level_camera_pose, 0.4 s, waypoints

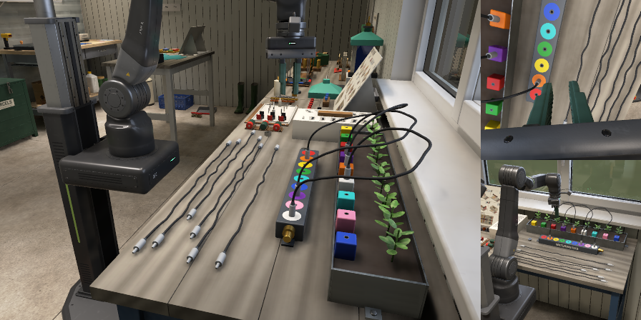R 118 181 861, 1 100 -9, -100 1 -5, 19. Base. Camera 1278, 0 39 92, 100 1 0
R529545465501600491400501495019 B500500500

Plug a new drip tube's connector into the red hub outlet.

R522555487505593537401501512019
